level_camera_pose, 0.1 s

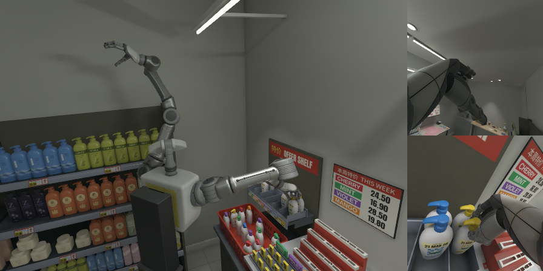R 552 801 1267, 27 95 14, 94 -24 -23, 22, tips 15 31 134, 26 70 136, 6 69 135, -11 47 60. L -510 -188 1268, -98 17 -11, 6 77 64, 104, tips 9 10 133, 25 -112 135, 6 -113 135, -11 -113 131. Base. Camera 1855, -2 25 97, 100 7 0
R638700567527595514594476477022t500500500i500500500m500500500r500500500 L372453567402517489506577564104t500500500i500500500m500500500r500500500 B500500500

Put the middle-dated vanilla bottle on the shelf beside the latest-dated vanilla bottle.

R638700567527595514594476477033t499493500i500507500m500507500r500499503
